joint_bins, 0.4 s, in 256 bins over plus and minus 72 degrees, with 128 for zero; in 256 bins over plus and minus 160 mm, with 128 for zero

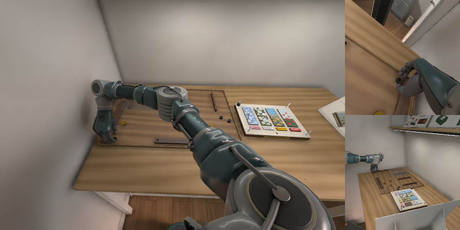R joints 77 19 -82 49 113 -97 -109, 578 -61 30, -1 -1 -100, -77 64 0, 24, tips 15 28 124, 23 67 125, 7 67 125, -10 40 66, -21 39 59. Torso joints 638. Base. Head -38 46. Camera 118 -51 560, 54 -43 -72, -61 -79 0

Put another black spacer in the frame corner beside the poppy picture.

126 127 128 127 127 129 127 44 128 131 128 128 124 128 128 124 128 128 128 128 128 128 128 128 128 128 128 128 128
